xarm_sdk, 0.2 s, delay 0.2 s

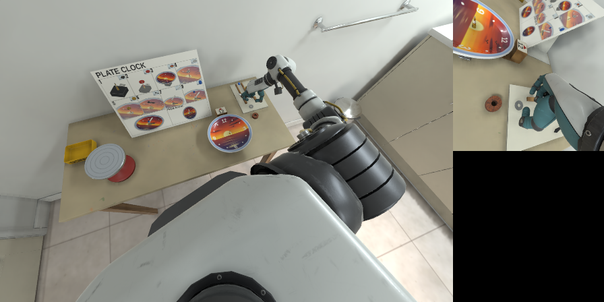R 437 -479 885, 2 -1 -100, 67 74 1, 19, tips 17 23 106, 17 71 107, 6 43 74, -10 40 66, -22 39 59. Base. Head -35 65. Camera 44 -41 1504, 34 -24 -91, -57 -82 0
arm.set_servo_cartesian([437.4, -478.9, 885.4, 179.5, 1.2, 137.9])
arm.set_gripper_position(167)
arm.move_thumb(17.1, 23.3, 106.2)
arm.move_index(16.8, 71.0, 107.5)
arm.move_middle(6.1, 43.4, 74.4)
arm.move_ring(-9.8, 40.0, 66.3)
arm.move_little(-21.5, 39.2, 59.5)
base.move(0.0, 0.0, 0.0)
head.move(-35.0, 64.9)

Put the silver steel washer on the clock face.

arm.set_servo_cartesian([435.2, -479.6, 880.6, 180.2, -0.3, 138.0])
arm.set_gripper_position(168)
arm.move_thumb(17.0, 23.1, 106.3)
arm.move_index(17.1, 70.6, 107.6)
arm.move_middle(6.0, 43.4, 74.5)
arm.move_ring(-9.9, 40.0, 66.4)
arm.move_little(-21.3, 39.2, 59.5)
head.move(-34.8, 64.8)
